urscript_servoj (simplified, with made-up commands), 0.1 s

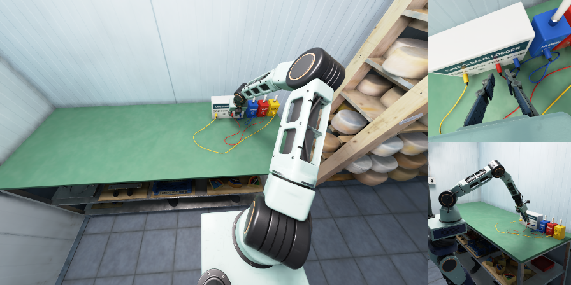R joints 28 55 35 89 -68 23 49, 720 -50 90, 50 -1 -87, -4 -100 -2, 30. Torso joints 408. Base. Head -4 52. Camera -5 130 718, 61 -4 -79, -7 -100 0
servoj([0.4928, 0.9591, 0.6041, 1.5593, -1.1825, 0.3977, 0.8500])
rq_move(200)
set_torso([0.408])
set_base([0.000, 0.000, 0.0000])
set_head([-0.0695, 0.9075])

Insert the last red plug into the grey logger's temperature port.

servoj([0.5217, 0.8556, 0.6067, 1.6766, -1.1701, 0.3747, 0.8793])
rq_move(126)
